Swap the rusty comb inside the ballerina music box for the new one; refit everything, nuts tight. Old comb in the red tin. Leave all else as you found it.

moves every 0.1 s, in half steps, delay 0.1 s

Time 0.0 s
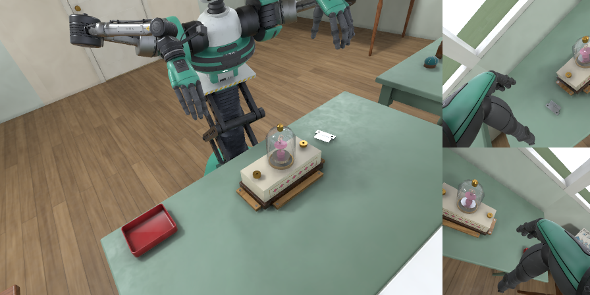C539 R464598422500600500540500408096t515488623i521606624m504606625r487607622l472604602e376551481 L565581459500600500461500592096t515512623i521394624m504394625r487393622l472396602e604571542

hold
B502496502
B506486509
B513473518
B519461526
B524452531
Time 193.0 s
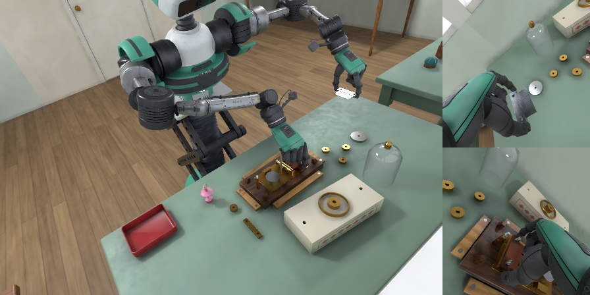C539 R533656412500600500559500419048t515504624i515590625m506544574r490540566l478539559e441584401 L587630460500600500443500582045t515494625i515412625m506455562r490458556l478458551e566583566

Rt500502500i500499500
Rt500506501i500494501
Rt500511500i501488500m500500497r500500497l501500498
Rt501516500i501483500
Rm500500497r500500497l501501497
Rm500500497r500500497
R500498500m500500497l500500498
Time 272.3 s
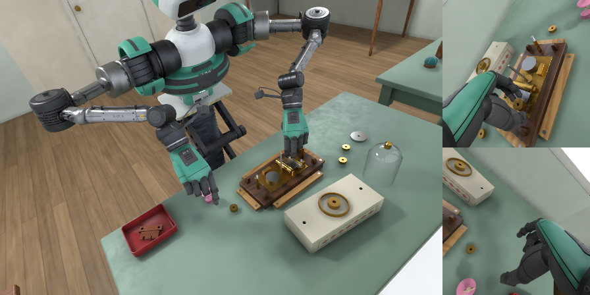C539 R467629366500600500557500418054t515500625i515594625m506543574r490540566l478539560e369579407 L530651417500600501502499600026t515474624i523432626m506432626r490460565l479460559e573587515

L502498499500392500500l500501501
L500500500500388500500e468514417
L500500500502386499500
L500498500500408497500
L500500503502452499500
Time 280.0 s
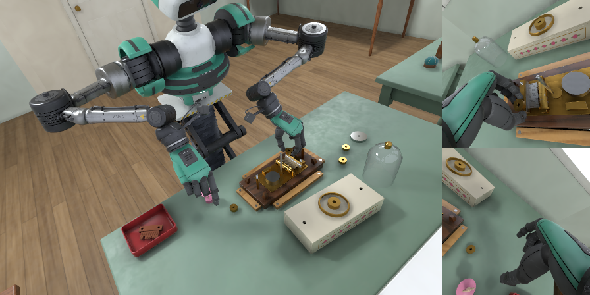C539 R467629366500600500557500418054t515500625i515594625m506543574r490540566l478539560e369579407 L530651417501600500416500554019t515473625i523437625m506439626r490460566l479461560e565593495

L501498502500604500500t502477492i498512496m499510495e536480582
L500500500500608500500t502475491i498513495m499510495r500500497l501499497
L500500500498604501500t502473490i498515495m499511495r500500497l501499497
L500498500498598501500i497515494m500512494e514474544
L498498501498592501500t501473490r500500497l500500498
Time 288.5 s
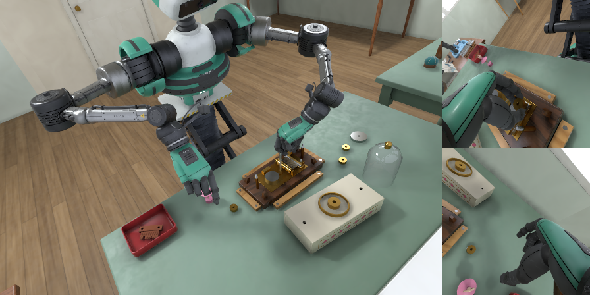C539 R467629366500600500557500418054t515500625i515594625m506543574r490540566l478539560e369579407 L529651417499600500600501507014t516468623i524438625m506439625r490457556l478459551e566594497

L500498500500518497500
L500498500500530497500
R500498500 L498498501500534497500
L500500500500492500500
Lt495475490m500509496
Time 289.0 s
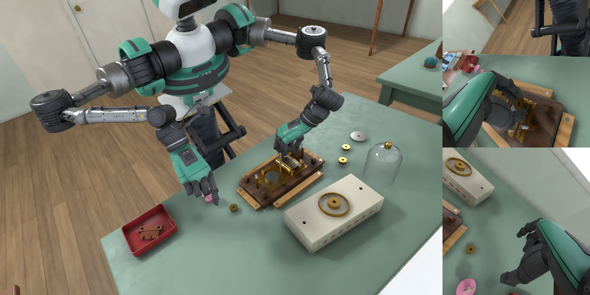C539 R467629366500600500557500418054t515500625i515594625m506543574r490540566l478539560e369579407 L529651417501600500599499489014t518469624i524438625m506441624r490457556l478459551e564594492

hold
hold
R499502498
L498498501500500500500t497484495i498510497m500506498
Lt499496499i499502499m500502499
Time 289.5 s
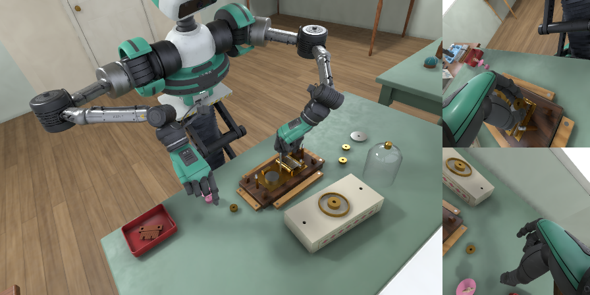C539 R467629366500600500557500418054t515500625i515594625m506543574r490540566l478539560e369579407 L529651417500600500600500500014t517469624i524438625m506440624r490457556l478459551e565595495

Lt500501500i500499500m500499500
Lt500501500i500498500m500498500
Lt499501500i500498500m500498500
Lt499502500i500498500m500497500
L500494500t499504500i500496500m500494500r500501502l500501501
L500476500t499504500m501494500r500502504l501503503
L500458500t499502500r500501503l500502505
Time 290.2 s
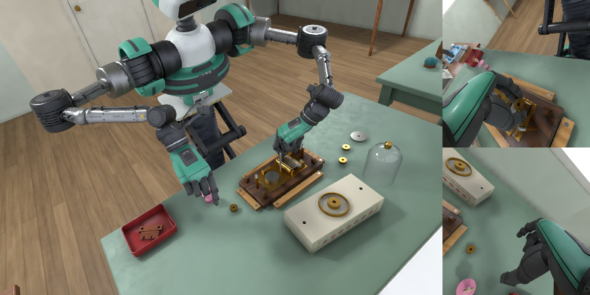C539 R467629366500600500557500418054t515500625i515594625m506543574r490540566l478539560e369579407 L529651417500600500600500500023t517473624i524434625m506435625r490457556l478459551e565595495

L500444500i499499500r500501506l500501503e503472498
L501442502t499500500l500500502e503470498
L500452500501500502500r500501505l501500502e502478499
L500468500501486502500r500500502
L500484500500446500500r500500502l501500502
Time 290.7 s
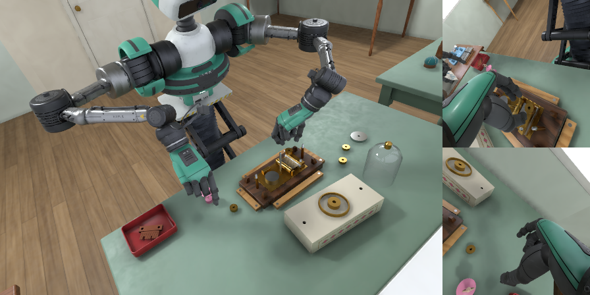C539 R467629366500600500557500418054t515500625i515594625m506543574r490540566l478539560e369579407 L529638417500600500600500500029t515475624i523432625m507431625r490460564l478461556e566589495

L501494502500408500500l500500502e534486576
L501500502500390500500
L500498503500388500500
L498500501498398501500l500500501
L499498498497408500500e509464537
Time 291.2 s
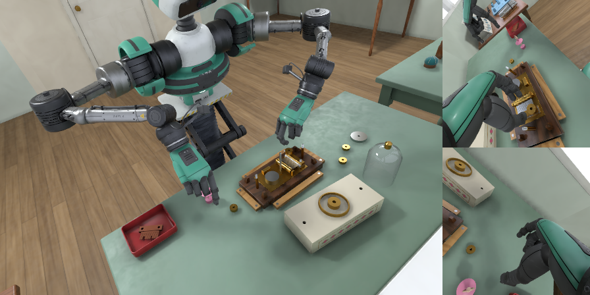C539 R467629366500600500557500418054t515500625i515594625m506543574r490540566l478539560e369579407 L530637417501600501573499568029t515476624i523432625m507431625r490460566l479461559e572585511

L510502497498428501500
L529508496498452501500
L550514494500466500500
L563520492500468500500
L569522490500466500500
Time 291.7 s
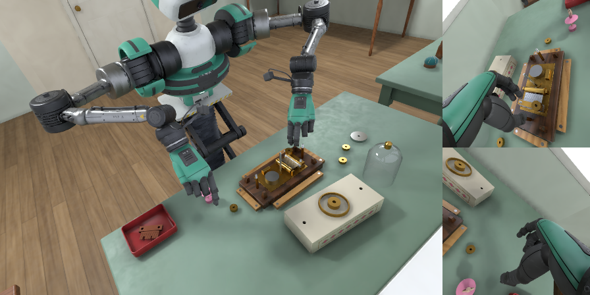C539 R467629366500600500557500418054t515500625i515594625m506543574r490540566l478539560e369580407 L535638416500600500524500597029t515476624i523432625m507431625r490460566l478461560e574581518

L572524491500464500500
L572522491500464500500e501500504
L572522491500464500500
L572522491499464498500
L570524492499464498500
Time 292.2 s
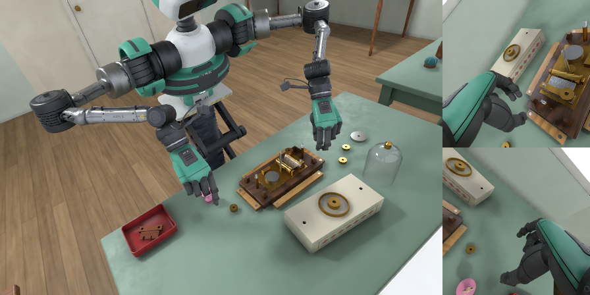C539 R467629366500600500557500418054t515500625i515594625m506543574r490540566l478539560e369580407 L554644413499600500493500600029t515476624i523432625m507431625r490460566l478461560e574582519

L566526493500466500500
L561526493502468499500
L550526494502472499500
L534522496499478498500
L518516497499488498500
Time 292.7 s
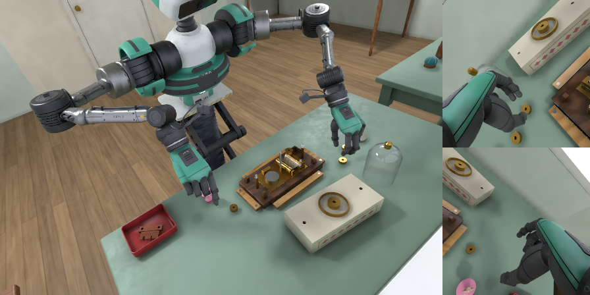C539 R467629366500600500557500418054t515500625i515594625m506543574r490540566l478539560e369580407 L570651411499600500464500593029t515476624i523432625m507431625r490460566l478461560e574585517

hold
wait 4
L500498500
hold
hold
L497500500t500501500i500498500m500499500
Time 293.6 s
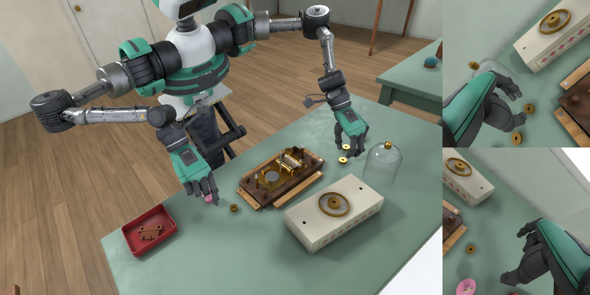C539 R467629366500600500557500418054t515500625i515594625m506543574r490540566l478539560e369580407 L573653411500600500459500591029t515476624i523432625m507431625r490460566l478461560e574586517

L497512500t500503500i500496500m500497500
L498528501i500497500
L500540503e498508494
L498540501
L500532500
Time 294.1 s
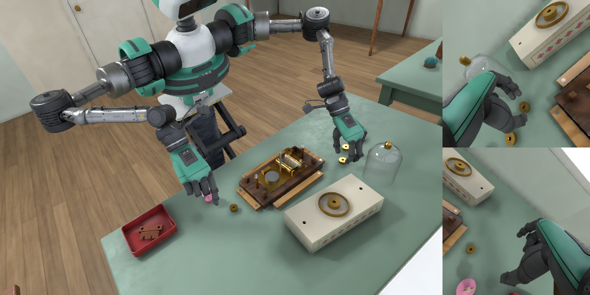C539 R467629366500600500557500418054t515500625i515594625m506543574r490540566l478539560e369580407 L572659411500600500459500591035t515478624i523428625m507428625r490460566l478461560e573587516

L498524501
L500512500
L500504500
hold
hold
L500498500500498500500t500495500i500505500m500504500
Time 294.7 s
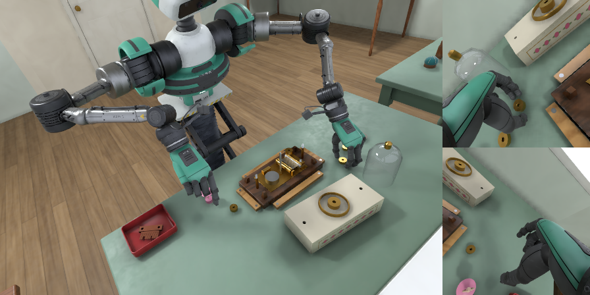C539 R467629366500600500557500418054t515500625i515594625m506543574r490540566l478539560e369579407 L572663411500600500459500591035t515478624i523428625m507428625r490460566l478461560e573589515

hold
Lt500495500i500505500m500504500
Lt500496500i500505500m500504500
Lt500496500i500505500m500504500
Lt500496500i500505500m500504500
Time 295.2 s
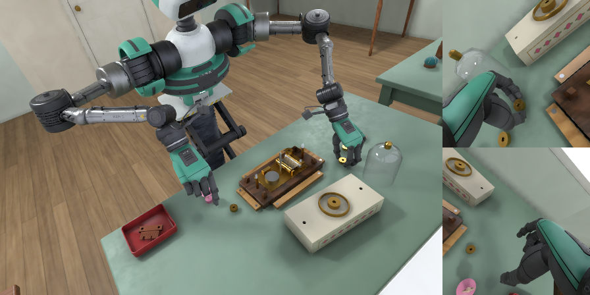C539 R467629366500600500557500418054t515500625i515594625m506543574r490540566l478539560e369579407 L572663411500600500458500591022t515472624i524436625m507434625r490460566l478461560e573589515

Lt500501500i500501500m500504500
Lm500504501
Lm500502501
L498498501t500493499i500504499m499500499r500500499
L496482501500496500500t501489498i499505499m499501498r500500497l501500497
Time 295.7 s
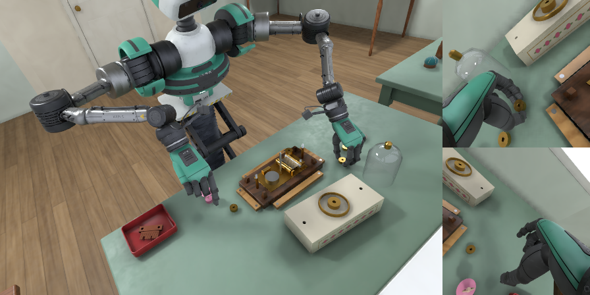C539 R467629366500600500557500418054t515500625i515594625m506543574r490540566l478539560e369579407 L572663411500600500458500591020t515473624i524437625m507438626r490460566l478461560e573589515

L487460499500490500500t500492498
L464444494500480500500t501492498m500503499r500500497
L438440492500472500500t501492498i499507498r500500497l501499497
L419444489500466500500t501490498m500504499r500500497e489476456
L409450489500464500500t501489497i499508497m500504498r500500497l500500498e484476446
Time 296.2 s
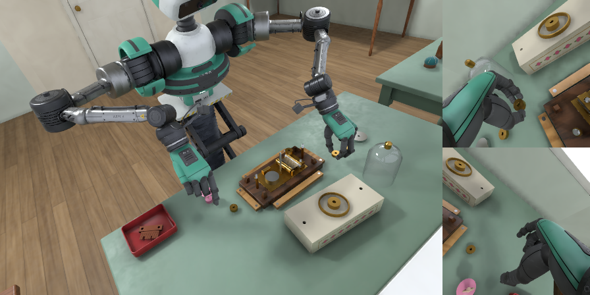C539 R467629366500600500557500418054t515500625i515594625m506543574r490540566l478539560e369579407 L563652410500600500444500583017t515470624i523438626m506438625r490460561l479461555e573586513

L406458488500464500500t501487496m500505498r500500497l500500498e478482437
L409466489500466500500i499508497l500500498e472484432
L419480489503472500500t502487496r500499498l500499498e470492433
L433496491503476500500e471500442
L459512494500484500500r499499498l500499499
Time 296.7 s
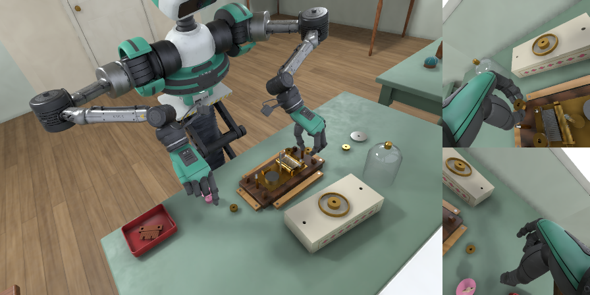C539 R467630366500600500557500418054t515500625i515594625m506543574r490540566l478539560e369579407 L540644407500600500422500563017t515470624i524438625m506438625r490459558l479460552e567582497

L483518497500490500500
L496516501
Lr500498499l500499499
hold
hold
hold
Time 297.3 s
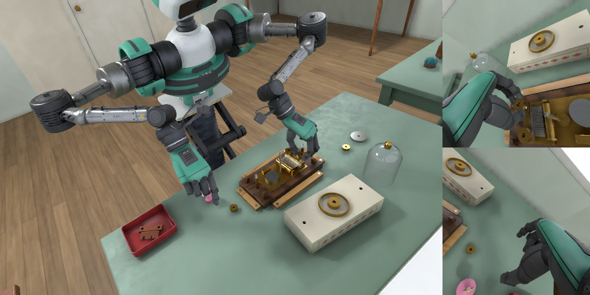C539 R467629366500600500557500418054t515500625i515594625m506543574r490540566l478539560e369580407 L537647407500600500418500558017t515470624i524438625m506438625r490457556l478458551e564584491

L500502503
L500504503
L498508501
L500508500
L500508500
L500508500
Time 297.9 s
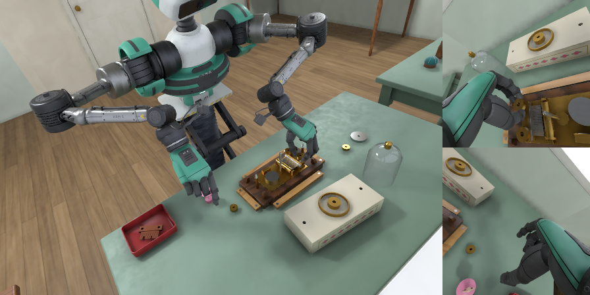C539 R467629366500600500557500418054t515500625i515594625m506543574r490540566l478539560e369580407 L536648407500600500418500558017t515470624i524438625m506438625r490457556l478458551e564584491

L500510500
L498508501
hold
hold
L498500501500512500500t501486496i498510497m500505498
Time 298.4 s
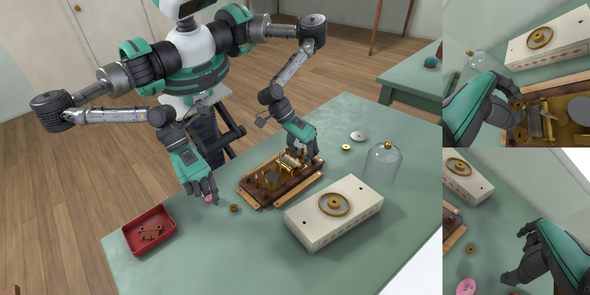C539 R467629366500600500557500418054t515500625i515594625m506543574r490540566l478539560e369580407 L537650407500600500418500558016t515470624i524438625m506438625r490457556l478458551e564585491

L498502501500528500500t501485496m500506498
L500502500500560500500i498511497e524492544
L500502500500588500500
L500502503500602500500
L500502503501604502500e523492553
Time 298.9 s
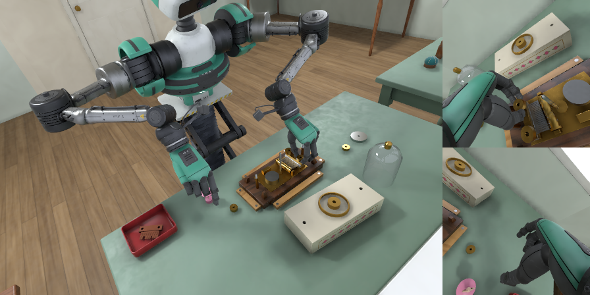C539 R467629366500600500557500418054t515500625i515594625m506543574r490540566l478539560e369579407 L537650407500600500446500584016t514470624i523438625m506438625r490457556l478458551e568584499

L498502501501596502500e514482537
L498502501498584501500
L498502501498578501500
L500502500500578503500
L500502500501578502500
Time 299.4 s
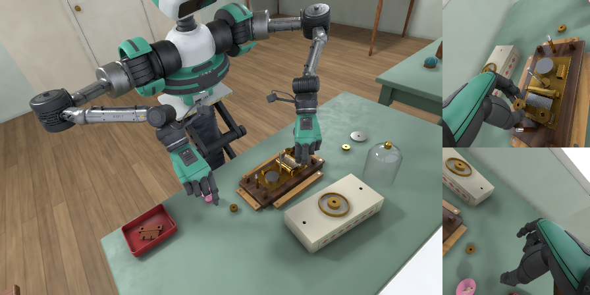C539 R467629366500600500557500418054t515500625i515594625m506543574r490540566l478539560e369579407 L537650407500600500525500597016t514470624i523438625m506438625r490457556l478458551e571583508

L500502500500584500500e489558474
L498502501500596500500
L498502501501604502500
L498502501501606502500
L498502501501606502500
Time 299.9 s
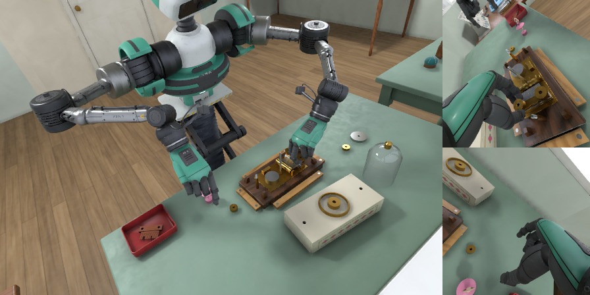C539 R467629366500600500557500418054t515500625i515594625m506543574r490540566l478539560e369580407 L537650406501600500582500558016t514470624i523438625m506439625r490457556l478458551e567594498

L498502501502606499500e427496400
L497502502502580499500t503484495
L497500502503538500500
L498500501503510500500
hold
